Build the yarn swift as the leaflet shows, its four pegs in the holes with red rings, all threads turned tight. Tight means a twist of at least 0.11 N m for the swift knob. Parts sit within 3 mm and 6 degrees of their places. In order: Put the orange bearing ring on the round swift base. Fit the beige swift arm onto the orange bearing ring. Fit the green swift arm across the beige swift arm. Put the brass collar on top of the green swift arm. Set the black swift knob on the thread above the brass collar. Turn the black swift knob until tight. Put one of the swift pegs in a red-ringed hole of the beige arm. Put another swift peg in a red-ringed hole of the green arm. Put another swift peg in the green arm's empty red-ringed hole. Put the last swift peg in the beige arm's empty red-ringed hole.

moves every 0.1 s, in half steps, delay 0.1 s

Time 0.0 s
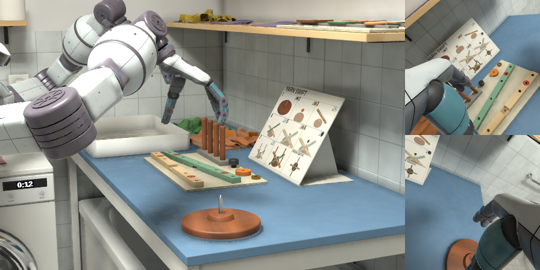C511 R494574679500600500600500499119t521486652i530630654m506630655e429558578 L453562804499600500400499501119t521514652i530370654m506370654e357575864

hold
R500500488 L509506496500498500500t500497501i500503501m500504500
R500500469500504500500 L526516493500496500500t500493501i500507501m500507500
R502498444500506500500 L547528485500492500500t500490501i500510501m500510500
R503498424500508500500 L565538479500490500500t500490500i500510500m500510500
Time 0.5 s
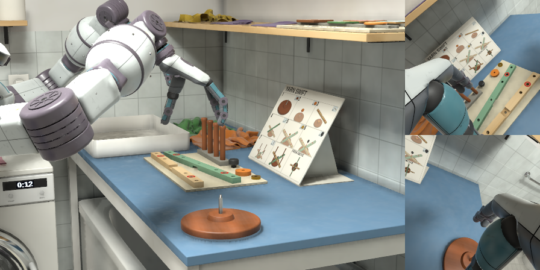C511 R493574675500600500600500498119t521486652i530630654m506630655e428559576 L457564803499600499400499499112t522508653i530377655m506375654e359575864

R504498406500510500500e457506440 L580548474500488500500t500490500i500509500m500511500
R504500396500510500500e449504435 L588552472501484498500t500490500i500509500m500511500
R502498391500510500500 L592554473501482498500t500490500i500510500m500511500
R501498390502512501500 L593556471501482498500t500489500i500511500m500510500
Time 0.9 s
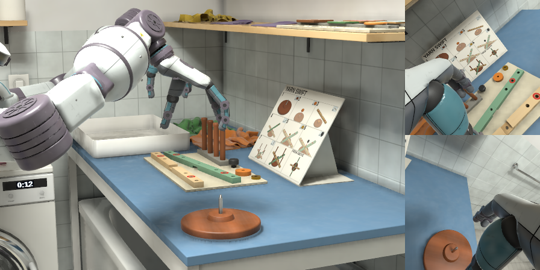C511 R494573655501600500600499491119t521486652i530630654m506630655e419560564 L474574798499600499401499489085t522495653i530389655m506390654e372579860

R503496389500512500500 L593556471501482498500t500499500i500499500m500501500e573518466
R502496391499510502500 L593558471501480498500t500490500i500504500m500503500e569518465
R498496390499510502500 L593556471502478497500t499500500i500502500
R493498390500512500500e441506451 L593556471502478497500t500497500m500505500
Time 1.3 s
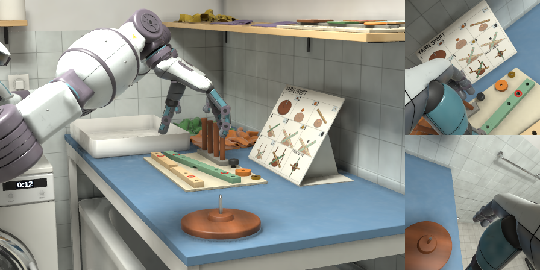C511 R494573631500600500599500483119t521486652i530630654m506630655e408563552 L493586792498600499403498475069t522486653i530396655m506396654e388583853

R491496390500512500500e436504451 L593556471501480498500t500499500m500501500
R486496390500512500500e437506454 L593556471501482498500t501486499i500508499m500504499
R481494391500512500500e436510455 L593558471502482497500t500499500i500501500m500501500
R477494394500512500500e437508461 L592558473502484497500t500498500i500502500m500502500
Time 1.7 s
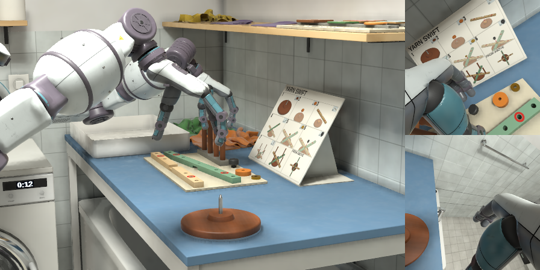C511 R491572608500600501597500474119t521486652i530630654m506630655e394565541 L513598786499600499408498461058t522479653i530402654m506400654e404588842

R471494395498510499500e434510461 L584556475501486498500t499506500i500498500m500499500
R467494394498510499500e431508464 L575556478501488498500
R463492397500512500500e431508467 L553552483502490497500t500503500
R458492398500512500500e431506471 L529544492
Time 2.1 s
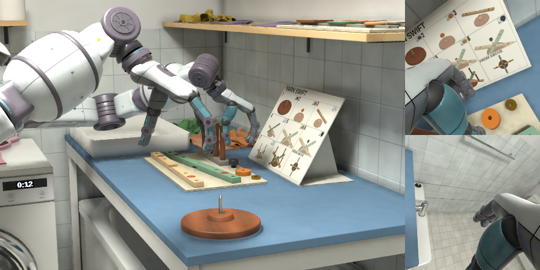C511 R485571586501600500594500467119t521486652i530630654m506630655e380567533 L530610780498600500412498452064t521484653i530400655m506400654e416592831

R455492401499512502500e428506472 L510530499
R454490400499512502500
R455490401500510500500 L500502500
R455494399500510500500
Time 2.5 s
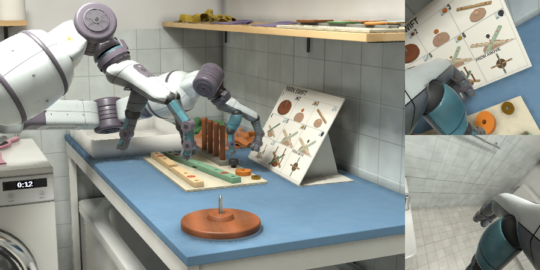C511 R475569565500600500591500459119t521486652i530630654m506630655e365569527 L532615780500600500413500451064t521484653i530400655m506399654e417595829

R459494404500510500500
R464494414499510502500
R471496433499508502500
R477496450500506500500
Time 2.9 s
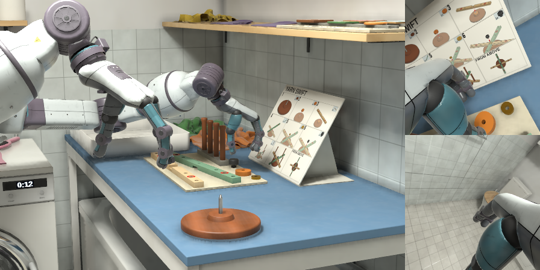C511 R466568545500600500588500452119t521486652i530630654m506630655e352571524 L532615780500600500413500451064t521484653i530400655m506399654e417595829

R487498471498504499500
R494500487
hold
hold
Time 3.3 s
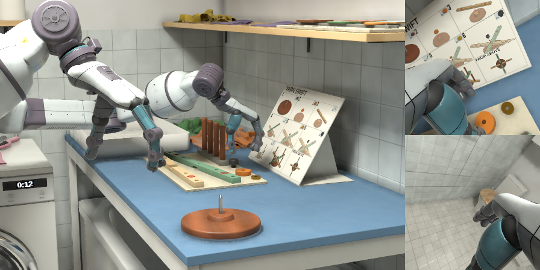C511 R464567540500600500587500450119t521486652i530630654m506630655e347572523 L532615780500600500413500451064t521484653i530400655m506399654e417595829

L500502500
L502518504
L503538507
L505560508
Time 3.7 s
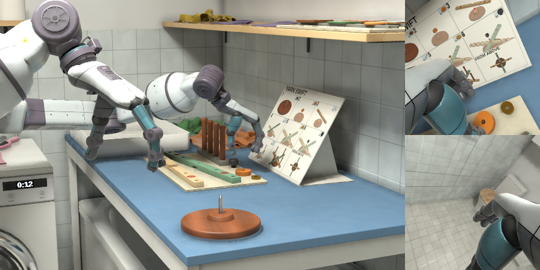C511 R464567540500600500587500450119t521486652i530630654m506630655e347572523 L532618780500600500413500451064t521484653i530400655m506399654e417596829

L504572505
L501566503e490522505
L499548502
L500522500
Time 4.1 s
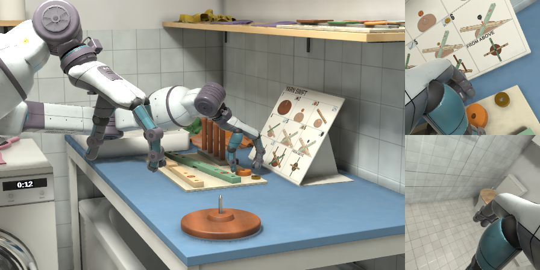C511 R464567540500600500587500450119t521486652i530630654m506630655e347572523 L533631781500600500413500451064t521484653i530400655m506399654e415601829

L500508500
hold
hold
L500502500
L499506502
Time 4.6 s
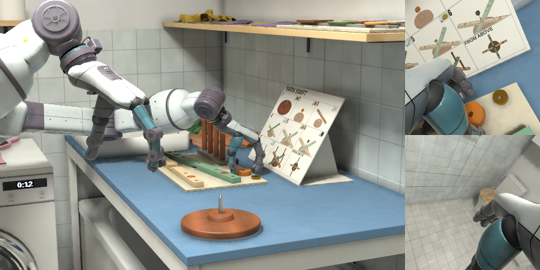C511 R464567540500600500587500450119t521486652i530630654m506630655e347572523 L533633781500600500413500451064t521484653i530400655m506399654e414602830

L499508502500498500500
L500500500500500500500
hold
hold
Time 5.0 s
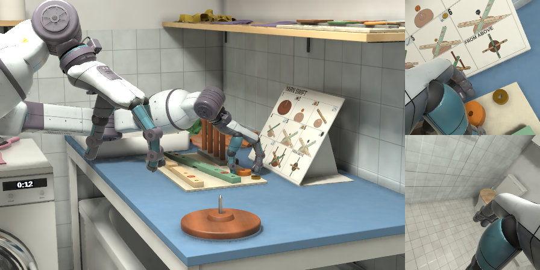C511 R464567540500600500587500450119t521486652i530630654m506630655e347572523 L533633781500600500413500451064t522484653i530400655m506399654e414603830

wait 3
Lt500497500i500502500m500502500
L500500500500498500500t500495500i500505500m500504500
Lt500495500i500505500m500504500
Lt500495500i500505500m500504500
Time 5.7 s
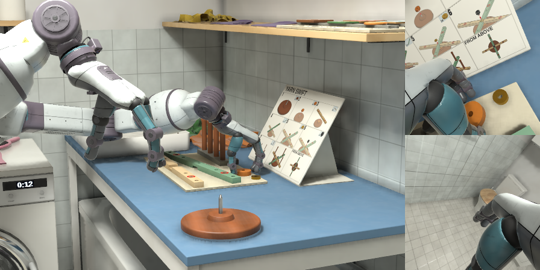C511 R464567540500600500587500450119t521486652i530630654m506630655e347572523 L533633781500600500413500451060t522482653i530402655m506401654e414603830

Li500505500m500504500
Lt500496500i500505500m500504500
Lt500496500i500505500m500504500
Lt500496500i500505500m500504500
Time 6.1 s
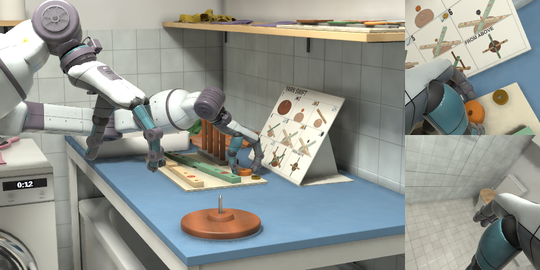C511 R464567540500600500587500450119t521486652i530630654m506630655e347572523 L533633781500600500413500450050t522478653i530409655m506407654e415603830

Lt499496500i500505500m500504500
Lt499500500i500501500m500499500
Lt501486497i500508498m500503499
Lt502473494i500515496m500507498
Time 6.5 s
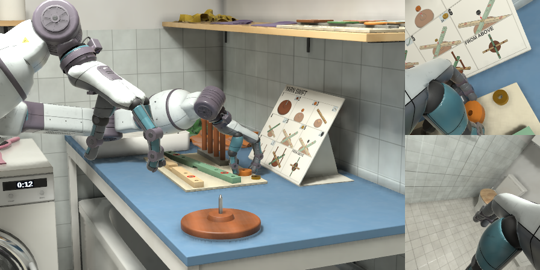C511 R464567540500600500587500450119t521486652i530630654m506630655e347572523 L533633781500600500413500450046t522477654i530412655m506409654e415603830

Lt503466491i500521494m500511497
Lm500511497
Lt503467491i499522494m500513497
hold
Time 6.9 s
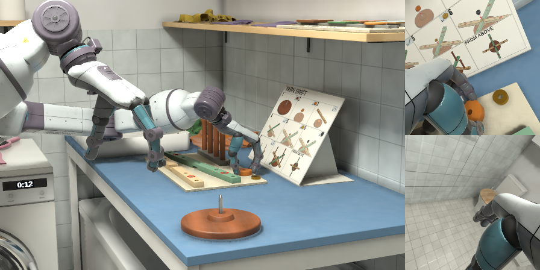C511 R464567540500600500587500450119t521486652i530630654m506630655e347572523 L533633781500600500413500450042t522473653i530413654m506409654e415603830

hold
L500482500
L499462494500502500500
L495446474500506500500
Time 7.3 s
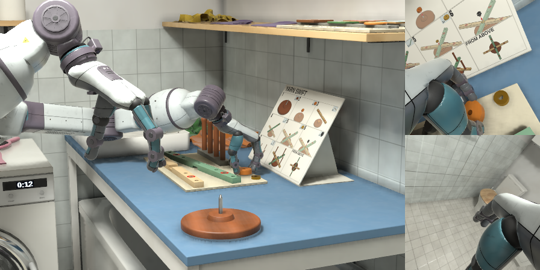C511 R464567540500600500587500450119t521486652i530630654m506630655e347572523 L533631781500600500413500451041t522474653i530414654m505410654e415602830

L489444446500510500500t501472493i500518495m501510497
L485454418500514500500t501476494i500515496m501508497e526482476
L483470400500516500500e530488471
L482478392500518500500t501473493i499517495m501510497e530496467
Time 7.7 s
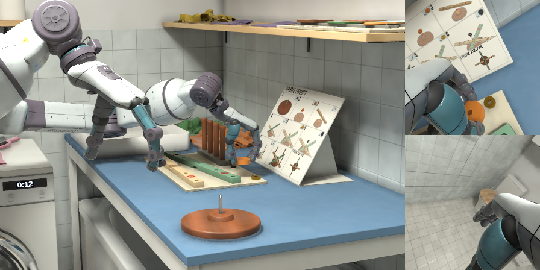C511 R464567540500600500587500450119t521486652i530630654m506630655e347572523 L530621768500600500409500458042t522474653i530414654m506410654e418599827

L483482391499522502500t502469492i499520495m501511497e533498462
L482482392499524502500t502466490i499522494m501512497e531498462
L481482391499526502500e532496461
L481480391500528500500e531496458
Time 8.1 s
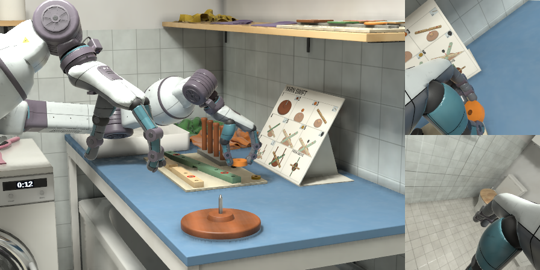C511 R464567540500600500587500450119t521486652i530630654m506630655e347572523 L526617745500600500404500473042t522474653i529414655m506410654e425598819

L482482392500530500500e531494458
L482484392500530500500
L481484391500530500500t502470492i500520495m500511497
L481482391499532502500t501471492i500519495
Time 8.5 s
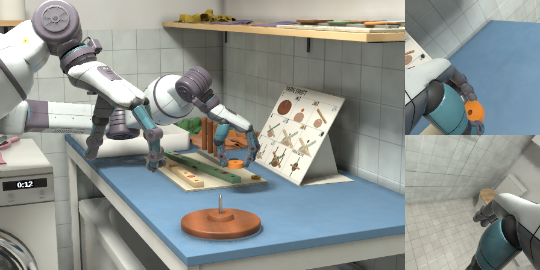C511 R464567540500600500587500450119t521486652i530630654m506630655e347572523 L522613722500600501400500494041t522473653i529413655m506410654e431597810

L481480391499532502500t501477495i500516496m500509498e529492450
L482482392498532499500t501475494e528488447
L482482392498530499500t501472493i499519495m501511497e528490444
L481484394499530502500t502468491i499521494m501512496e528494440
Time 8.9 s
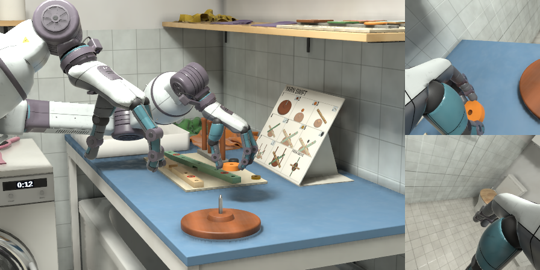C511 R464567540500600500587500450119t521486652i530630654m506630655e347572523 L518609699500600501402500518042t522474653i530413655m506410654e438595799

L481482391499528502500t502469491i500520494e529492435
L481482391498526499500t501475494i500517496m500509498e527492430
L481482391498522499500t501477495i500515496e526488429
L482482392498520499500e523486425
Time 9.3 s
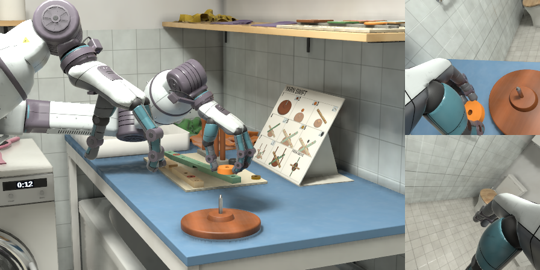C511 R464567540500600500587500450119t521486652i530630654m506630655e347572523 L514606676499600500407499537042t522474653i530414655m506410654e444594785

L481484394500520500500m501509497e521484426
L483496402500518500500t501476494
L485512418498514499500
L491526450498508499500t501472493i499517495m500510497
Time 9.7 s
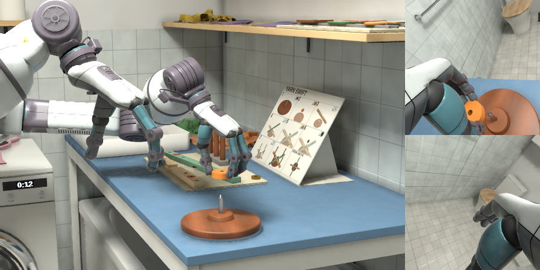C511 R464567540500600500587500450119t521486652i530630654m506630655e347572523 L510603657499600501412499548042t522474653i530414654m506410654e448590769

L497532479t502469492i499519495m500511497
L499522497t502466490i499521494m500512496
L500508500
hold
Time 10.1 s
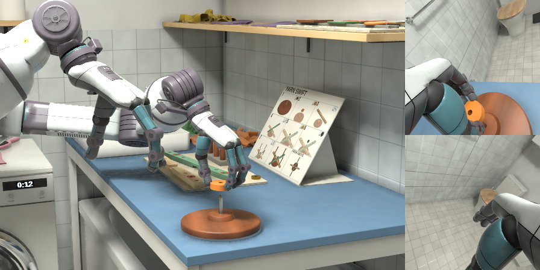C511 R464567540500600500587500450119t521486652i530630654m506630655e347572523 L509609650499600500414499551041t522474653i530414654m506410654e448594764

hold
hold
L498504503t502473493i500517495m501510497
L499508506t501477494i500515496m501509497
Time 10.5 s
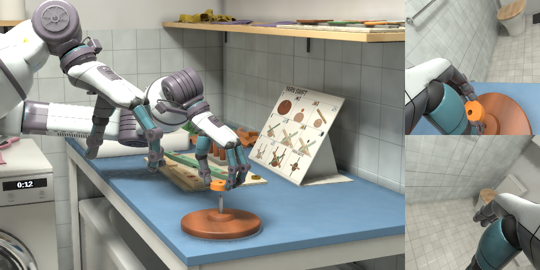C511 R464567540500600500587500450119t521486652i530630654m506630655e347572523 L509609650500600500414500551041t522474653i530414654m505410654e448594764

L497510508
L499510506m500509498
L498510503t502472493i499517495
L498510503t502469492i499519495m500511497
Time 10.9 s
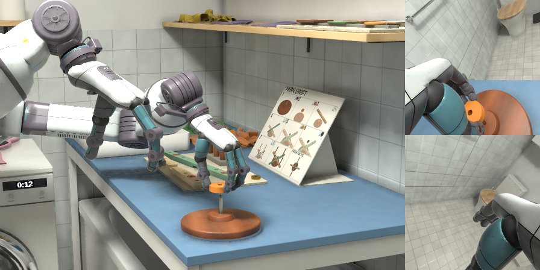C511 R464567540500600500587500450119t521486652i530630654m506630655e347572523 L509611651500600500414500551042t522474653i530414654m506410654e448595766

L498512503t502466490i499521494m501512496
L501512503
L500512500
L500512500
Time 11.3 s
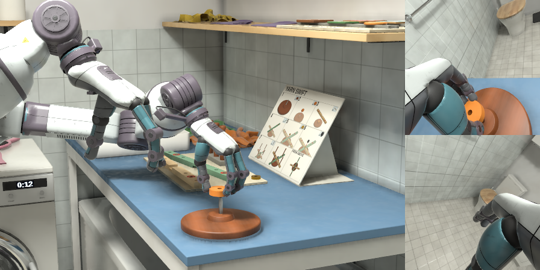C511 R464567540500600500587500450119t521486652i530630654m506630655e347572523 L509613652500600500414500551041t522474653i530414654m506410654e448597766

L500512500
L500510500
L500512500t502468491i499520494
L500512500t502473493i499517495m500510497
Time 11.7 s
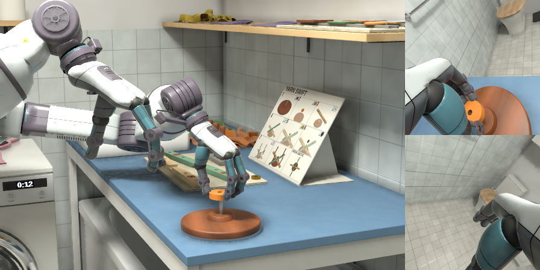C511 R464567540500600500587500450119t521486652i530630654m506630655e347572523 L508615651500600500414500551041t522474653i530414654m506410654e447598767

L500500500t502470492i499519495m500511497
Lt502468491i500520494
hold
hold
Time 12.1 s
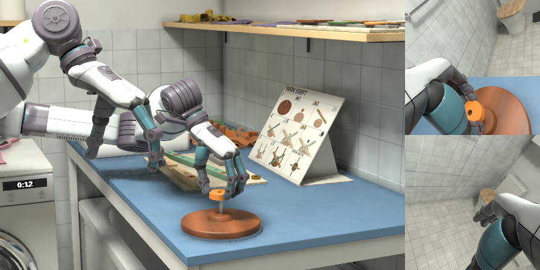C511 R464567540500600500587500450119t521486652i530630654m506630655e347572523 L508615651500600500414500551041t522474653i530414654m505410654e447599767

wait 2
Lt502466491i499521494m501512497
L500504500
L500510500
L502514501t502470492i500519495m501511497
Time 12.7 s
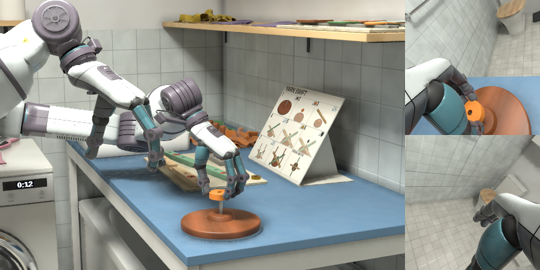C511 R464567540500600500587500450119t521486652i530630654m506630655e347572523 L508615651500600500414500551041t522474653i530414654m506410654e447599767

L502518501t503466490i500521494m501512496
L502524501
L502500501m500512497
Lm500511498
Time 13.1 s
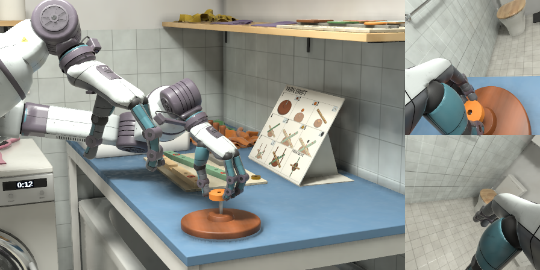C511 R463567540501600500587499450119t521486652i530630654m506630655e347572523 L508616651501600500414501551041t522474653i530414654m506410653e447599767

hold
L500502500
hold
hold
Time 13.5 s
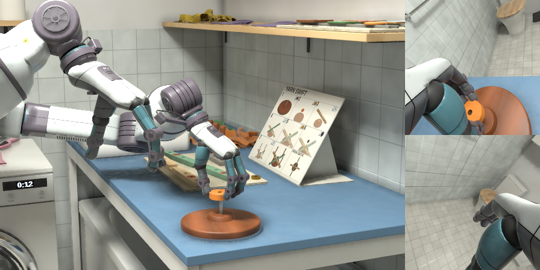C511 R464567540500600500587500450119t521486652i530630654m506630655e347572523 L508615651500600500414500551041t522474653i530414654m506410654e447599766

L502502501
L502502504
hold
L504502500
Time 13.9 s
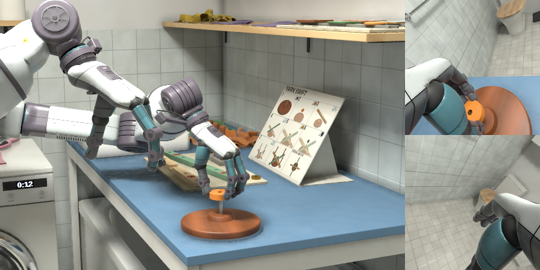C511 R464567540500600500587500450119t521486652i530630654m506630655e347572523 L509615652500600500414500551041t522474653i530414654m506410654e447599767

hold
L500500496
L499500494t501473493i499517495m500510497
L498502496t501476495i499515497m500509498
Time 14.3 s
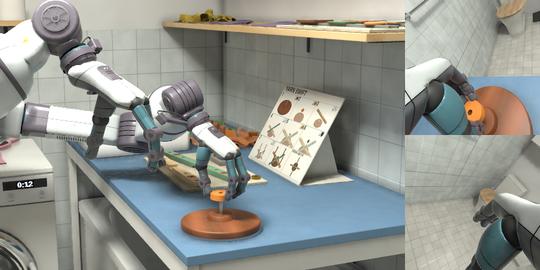C511 R464567540500600500587500450119t521486652i530630654m506630655e347572523 L509616651500600500414499551041t522474653i530414654m506410654e447599766

L496502495t502473493i500517495m501510497
L495502497t502474494i500516496
L494502499m501509498
L494502501t503471493i499518495m500511497
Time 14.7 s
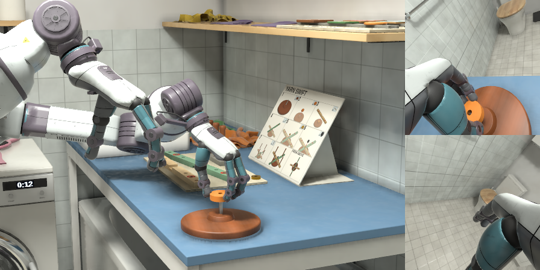C511 R464567540500600500587500450119t521486652i530630654m506630655e347572523 L509616651500600500414500551042t521474653i530414654m506410654e447599766

L494502501t504468491i499520494m500512496
L495502504t504467491i499521494m501513496
L497502505
L500502504
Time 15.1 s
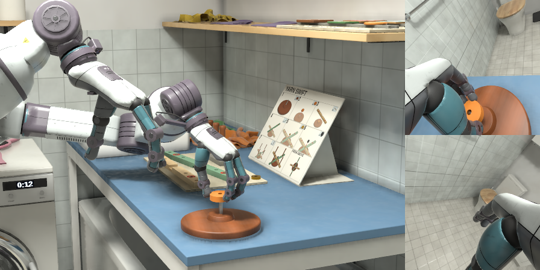C511 R464567540500600500587500450119t521486652i530630654m506630655e347572523 L508616651500600500414500551041t521473653i530414655m506409654e447600767

hold
L502500504
L502500501
L500502500
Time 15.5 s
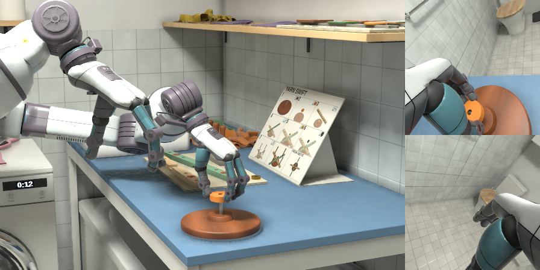C511 R464567540500600500587500450119t521486652i530630654m506630655e347572523 L509617652500600500414500551041t522473653i530414655m506409654e447600767

L498502499
Lt503471492i499520494
Lt504467491i499522494
Lt503473493i499518495m500511497
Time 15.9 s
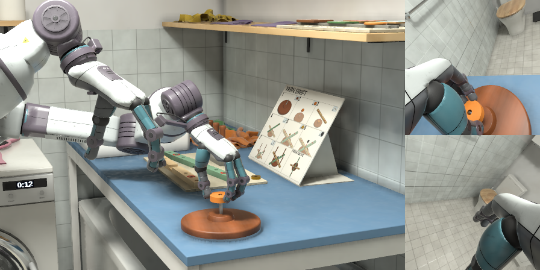C511 R464567540500600500587500450119t521486652i530630654m506630655e347572523 L509617652500600500414500551041t522473653i530414655m506409654e447600767

Lt503474494
L500502500t503469491i499521494m500513496
L500506500t503467491i499522494
L500510500t503470492i499520495
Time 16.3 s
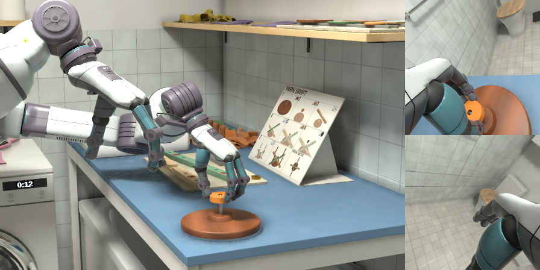C511 R464567540500600500587500450119t521486652i530630654m506630655e347572523 L509617651500600500414500551041t522473653i530414655m505410654e447600767

L500512500t502477494i500515496m501510497
L500512500t502477495
L498512499
L498512499i499515496
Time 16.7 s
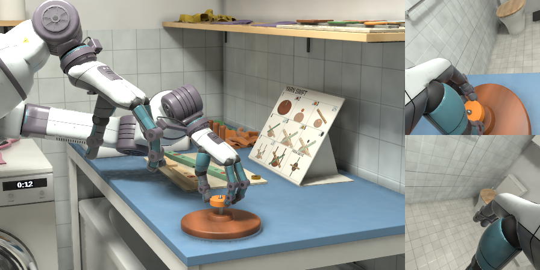C511 R464567540500600500587500450119t521486652i530630654m506630655e347572523 L509620652500600500414500551041t522474653i530414655m505410654e447601767

L497512501t502475494i499516496
L497512501t502471493i499518495m501511497
L498514499t503468491i499520494m501512496
L500514500t503467490i499521494m501513496
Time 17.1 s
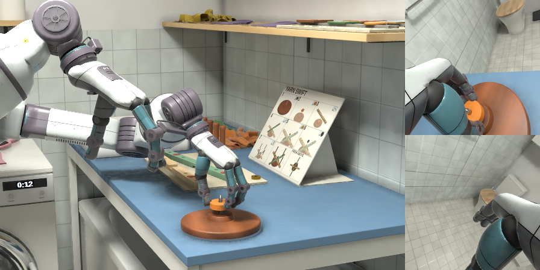C511 R464567540500600500587500450119t521486652i530630654m506630655e347572523 L509622651500600500414500551041t522474653i530414654m506410654e446603767

L500512500
L500512500
L500512500
L500510500t503471493i499519495m501512497
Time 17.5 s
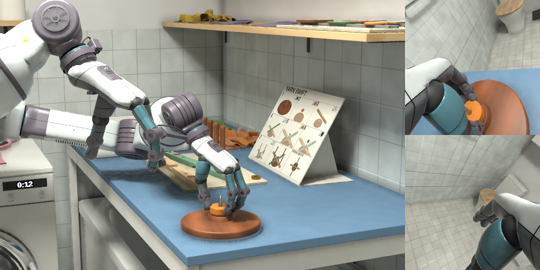C511 R464567540500600500587500450119t521486652i530630654m506630655e347572523 L509625651500600500414500551041t522473653i530414654m506410654e446605767

L500506500t502477495i499515496m501510497
hold
Lt502473494i500517496m501511497
Lt503470492i500519495m500512496
Lt502477495i500514497m500509498
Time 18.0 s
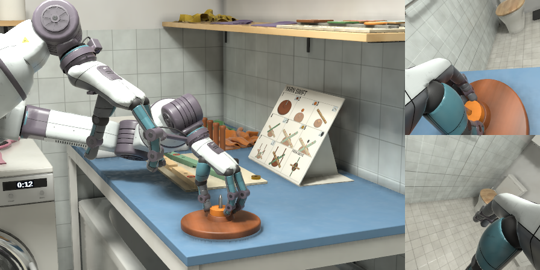C511 R464567540500600500587500450119t521486652i530630654m506630655e347572523 L509626651500600500414500551041t522474653i530414654m506410654e446605767

Lt500493499i499504499m500503499
Lt500501500i499500500m501500500
Li499499500m501499500
Lt500501500i500499500m500499500
Li500499500m500499500
Lt500503500i500497500m500497500
Lt500504500i500497500m500496500
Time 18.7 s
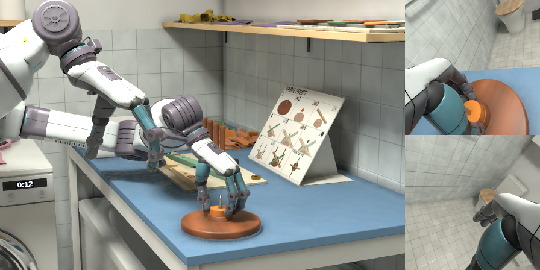C511 R464567540500600500587500450119t521486652i530630654m506630655e347572523 L509626651500600500414500551046t522476653i530412655m506408654e446605767

Lt500503500m500498500
Lt500500499i500497500
Lt500499500i500498500m500502500
Lt500498500
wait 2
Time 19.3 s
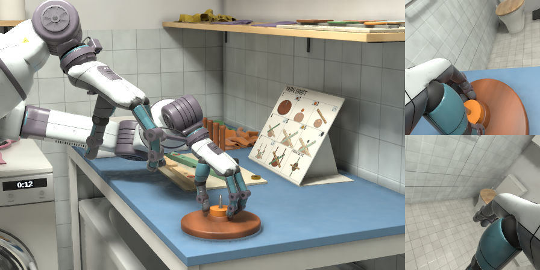C511 R464567540500600500587500450119t521486652i530630654m506630655e347572523 L509626651500600500414500551051t522478653i530407655m506406654e446605767

L498480499
L499458502
L496434510e507460504
L493424526500498500500e506454518
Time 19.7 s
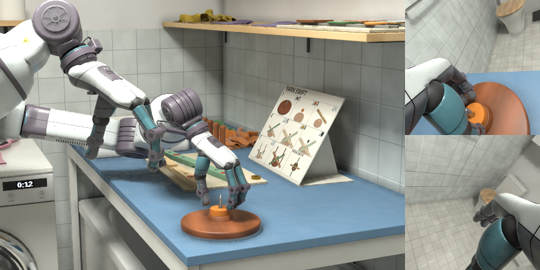C511 R464567540500600500587500450119t521486652i530630654m506630655e347572523 L508620652500600500414500551050t522477653i530407655m506406654e446603767

L486430557500494500500
L480452584500490500500
L476474603499488502500
L474490609499488502500e472504591
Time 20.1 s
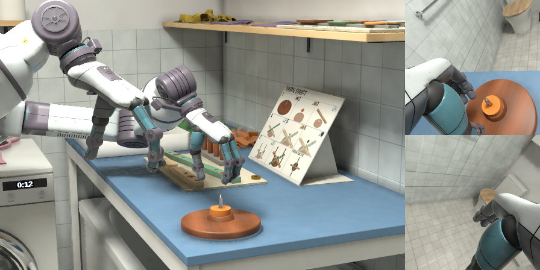C511 R464567540500600500587500450119t521486652i530630654m506630655e347572523 L505607665500600500412501547050t522477653i530407655m506406654e446597775

L473500611502486501500e467504595
L473500611502484501500e463504590
L473502611501480503500e459504588
L473502611501478503500
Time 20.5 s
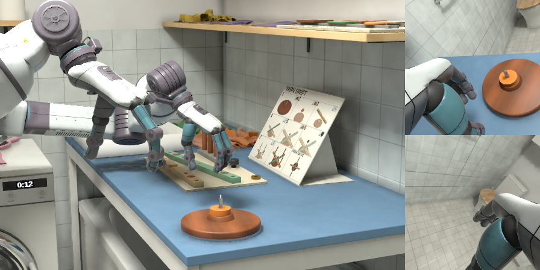C511 R464567540500600500587500450119t521486652i530630654m506630655e347572523 L500607688501600499407501537050t522477653i530407655m506406654e439598795

L473504611501478503500
L473504611502478501500
L473504611502476501500
L473502611502476501500e442494577
